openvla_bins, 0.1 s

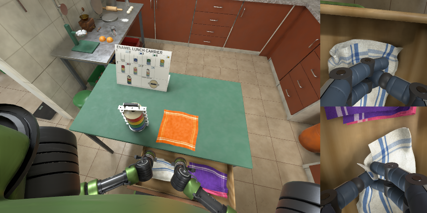R 107 384 826, 0 53 85, -21 83 -52, 0, tips 0 -6 144, 12 4 146, -12 2 145. L -60 352 845, 0 53 85, 21 -83 52, 0, tips 0 -2 136, 12 10 142, -12 10 142. Base. Camera 1670, 0 -53 -85

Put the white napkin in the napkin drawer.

128 128 128 128 128 128 1 128 128 128 128 128 128 128 128 128 128 129 129 128 128 128 19 128 131 128 128 125 128 128 125 128 128 128 128
